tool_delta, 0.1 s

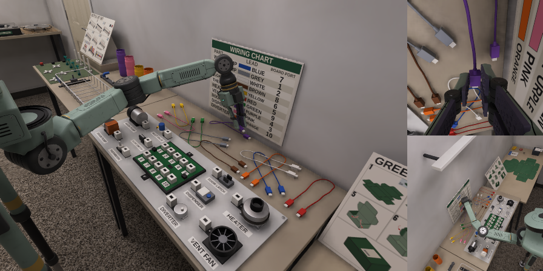R 160 501 820, 32 93 -19, 82 -17 55, 15. Base. Camera 1450, 2 57 82, 100 -3 0

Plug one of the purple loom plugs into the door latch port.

R487498475491504517485 B500500500
